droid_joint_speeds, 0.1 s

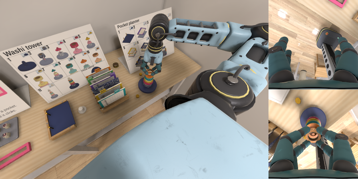R joints 85 96 -84 134 -89 90 1, 330 -346 145, 0 0 -100, -79 -61 0, 13, tips 20 -14 129, 19 15 130, -19 14 130, -19 -15 130. L joints 112 111 -84 130 -79 115 -49, 267 433 249, -1 0 -100, 34 -94 -1, 112, tips 19 66 131, 19 -66 131, -19 -66 131, -19 66 131. Torso joints 672. Base. Head -40 59. Camera 103 -44 557, 40 -33 -85, -64 -77 0

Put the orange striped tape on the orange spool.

[-0.05, 0.00, -0.04, 0.00, -0.06, -0.07, 0.00, 1.00, 0.000, 0.000, 0.000, 0.000, 0.000, 0.000, 0.000, 0.000, 0.000, 0.000, 0.000, 0.000, 0.00, 0.00, 0.00, 0.00, 0.00, 0.00, 0.00, 0.00, 0.000, 0.000, 0.000, 0.000, 0.000, 0.000, 0.000, 0.000, 0.000, 0.000, 0.000, 0.000, 0.000, 0.000, 0.000, 0.00, 0.00, 0.00]
